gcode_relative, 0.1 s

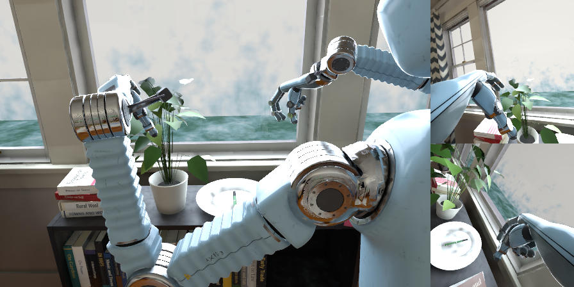R 606 143 313, -2 -3 -100, 82 57 -3, 35, tips 16 61 127, 26 112 127, 6 113 127, -10 63 72, -21 60 63. L 355 511 409, 61 -29 -74, -76 -46 -45, 108, tips 16 -23 126, 25 -155 127, 6 -155 127, -11 -156 122, -28 -156 103. Camera -313 325 586, 93 4 -36, 3 -100 -3

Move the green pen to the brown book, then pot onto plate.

T1 G91 G1 X0.6 Y13.7 Z-6.4 A0.1 B0.2 C3.1 S27.5
T1 M100 (thumb) 0.0 2.0 -0.5
T2 G91 G1 X0.4 Y6.8 Z-13.3 A-3.0 B-1.2 C2.5 S108.0
